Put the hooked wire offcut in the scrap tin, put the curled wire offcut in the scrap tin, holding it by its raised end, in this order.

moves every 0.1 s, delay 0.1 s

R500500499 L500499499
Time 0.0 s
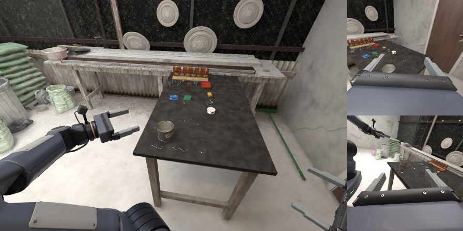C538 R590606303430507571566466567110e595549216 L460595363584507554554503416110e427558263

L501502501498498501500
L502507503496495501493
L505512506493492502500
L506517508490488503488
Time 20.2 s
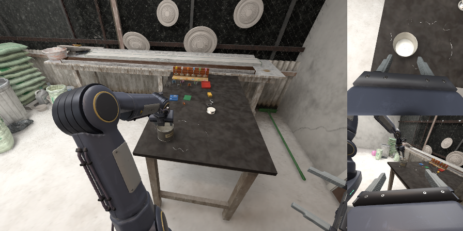C538 R590606303430507571566466567110e595549216 L486633398503586550600500495069e459544305

L499497491
hold
L500499499
L500499499
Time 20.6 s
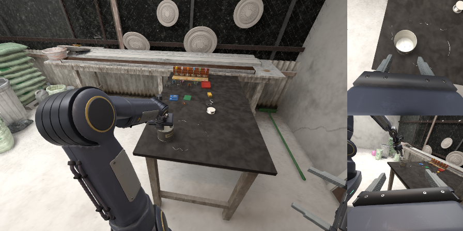C538 R590606303430507571566466567110e595549216 L486631394503584555600500495069e460542298

hold
hold
hold
hold
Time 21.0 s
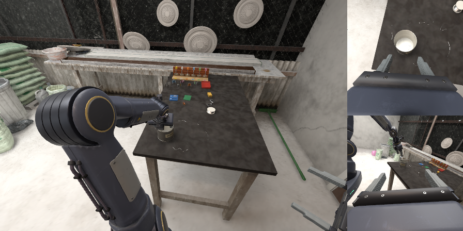C538 R590606303430507571566466567110e595549216 L486631394503584555600500495069e460542298

hold
hold
hold
hold
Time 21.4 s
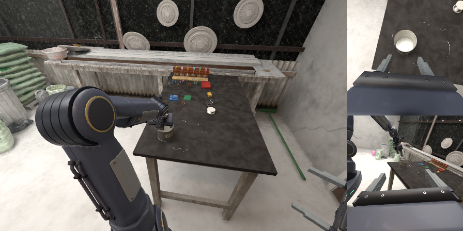C538 R590606303430507571566466567110e595549216 L486631394503584555600500495069e460542298

done
